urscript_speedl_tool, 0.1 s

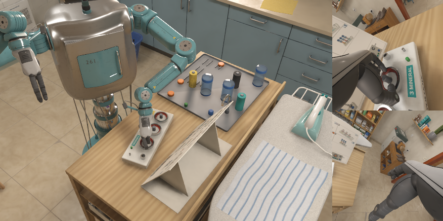R -430 699 792, 0 100 0, 43 0 -90, 96, tips 15 -12 123, 21 106 124, 4 106 125. L -97 1102 869, 0 100 0, -18 0 98, 24, tips 16 -20 107, 16 -74 108, 6 -45 62. Base. Camera 1142, 0 72 70, 100 0 0

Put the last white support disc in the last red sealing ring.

speedl(in_tool([0.000, 0.000, 0.000, 0.00, 0.00, 0.00]), a=5) # right
rq_move(0) # right
set_thumb([0.000, 0.000, 0.000]) # right
set_index([0.000, 0.000, 0.000]) # right
set_middle([0.000, 0.000, 0.000]) # right
speedl(in_tool([0.000, 0.000, 0.000, 0.00, 0.00, 0.00]), a=5) # left
rq_move(179) # left
set_thumb([0.000, 0.000, 0.000]) # left
set_index([0.000, 0.000, 0.000]) # left
set_middle([0.000, 0.010, 0.050]) # left
set_base([0.000, 0.000, 0.00])
